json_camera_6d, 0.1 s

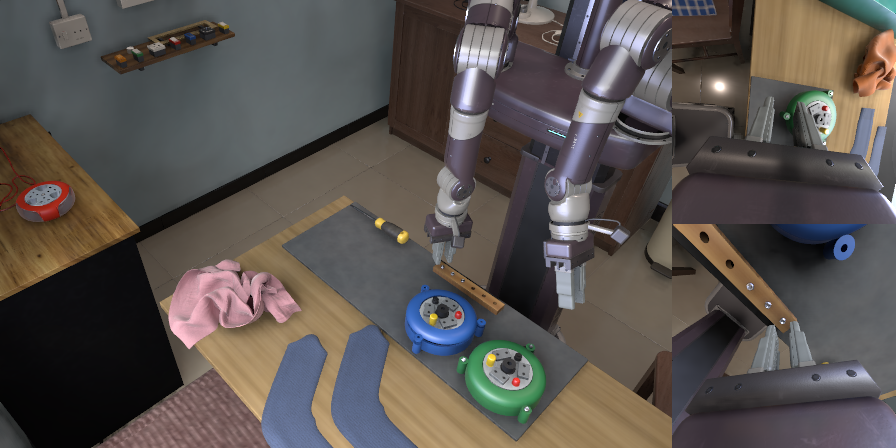R 253 77 1300, 0 74 67, -98 15 -15, 19. L 452 144 1051, 11 98 19, -75 21 -63, 29. Base. Camera 976, 0 -75 -67
{"right": {"position": [0.253, 0.077, 1.300], "rotation": [0.212, 0.658, -0.722, -0.977, 0.145, -0.154], "gripper": 0.019}, "left": {"position": [0.452, 0.144, 1.051], "rotation": [0.649, 0.070, -0.758, -0.752, 0.209, -0.625], "gripper": 0.029}, "base": [0.000, 0.000, 0.000]}

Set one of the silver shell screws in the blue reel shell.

{"right": {"position": [0.254, 0.081, 1.302], "rotation": [0.212, 0.653, -0.727, -0.977, 0.145, -0.155], "gripper": 0.019}, "left": {"position": [0.452, 0.144, 1.051], "rotation": [0.649, 0.070, -0.758, -0.752, 0.209, -0.625], "gripper": 0.029}, "base": [0.000, 0.000, 0.000]}
